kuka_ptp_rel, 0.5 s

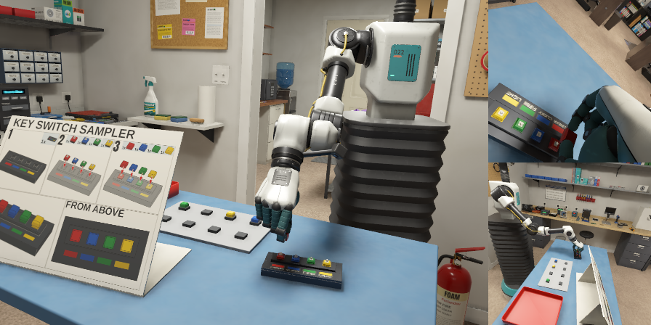R joints 38 9 62 4 -63 5, 640 -327 915, 0 0 -100, 99 -16 0, 6, tips 18 31 107, 18 60 108, 6 45 63, -10 43 56, -22 42 51. Torso joints 430. Base. Camera 1339 -319 1234, -96 -13 -23, -14 99 4

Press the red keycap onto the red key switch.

PTP_REL {A1 0.20, A2 -0.21, A3 -1.23, A4 -0.21, A5 1.03, A6 0.00}
GRIP(0.0)
